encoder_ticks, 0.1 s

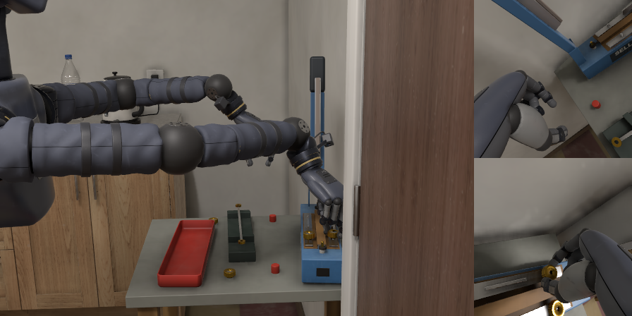R joints 86 -5 -91 34 -127 88 -86, 719 -70 81, -3 2 -100, 60 -80 -3, 6, tips 15 33 124, 15 65 125, 6 44 67, -10 40 59, -21 40 54. L joints 87 57 -82 95 72 -62 28, 621 275 152, 0 0 -100, -97 24 0, 19, tips 15 -23 125, 15 -70 126, 6 -43 74, -10 -41 66, -22 -39 59. Torso joints 678. Base. Camera 374 -1163 525, 13 96 -24, 99 -14 -2
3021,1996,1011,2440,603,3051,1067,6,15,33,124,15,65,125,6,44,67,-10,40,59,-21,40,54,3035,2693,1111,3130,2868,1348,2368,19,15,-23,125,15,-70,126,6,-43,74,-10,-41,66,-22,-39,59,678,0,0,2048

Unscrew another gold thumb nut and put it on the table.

3027,2085,1007,2588,606,2991,980,0,17,48,119,17,52,121,6,44,65,-10,41,57,-21,41,53,3036,2692,1111,3131,2867,1346,2370,19,15,-23,125,15,-70,126,6,-43,74,-10,-41,65,-21,-39,59,678,0,0,2048
